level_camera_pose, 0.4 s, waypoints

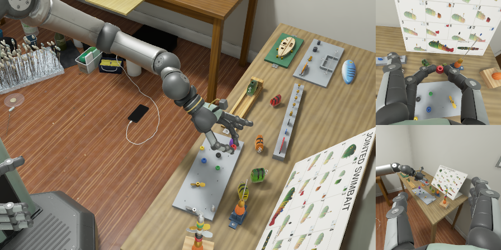R -309 661 417, 93 7 36, 37 -15 -92, 126, tips 0 -75 145, 23 74 147, 0 74 147, -23 74 147. L 152 887 714, 71 58 -41, -50 0 -87, 13, tips 0 19 145, 23 -85 143, 0 -11 147, -23 -88 140. Base. Camera 1075, 2 75 66, 100 -3 0
R423665354593507536537485408126t500500500i500500500m500500500r500500500 L538722429571558459450500413013t500500500i500500500m500500500r500500500 B500500500

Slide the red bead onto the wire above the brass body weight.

R423665354593507536537484408126 L542711407569558457447500415000t500493498i500495497m500509497r500506503
